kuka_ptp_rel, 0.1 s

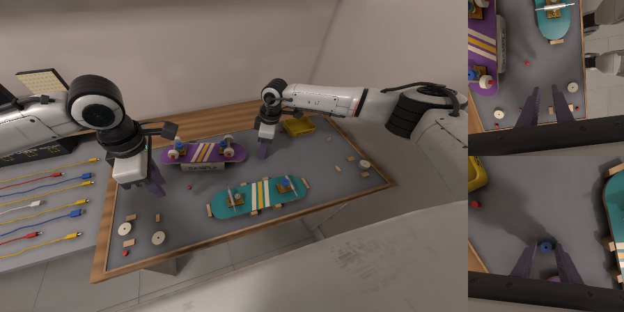R joints 76 41 -91 80 -99 78 -19, 526 -250 828, 0 0 -100, -86 50 0, 41. L joints 85 34 -86 112 87 -93 -12, 400 110 946, 0 0 -100, -100 0 0, 26. Torso joints 387. Base. Camera 142 -21 1349, 59 -17 -79, -28 -96 0

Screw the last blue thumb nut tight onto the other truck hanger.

R: PTP_REL {A1 0.00, A2 -0.05, A3 -0.01, A4 -0.06, A5 0.00, A6 0.02, A7 -0.02}
R: GRIP(13.5)
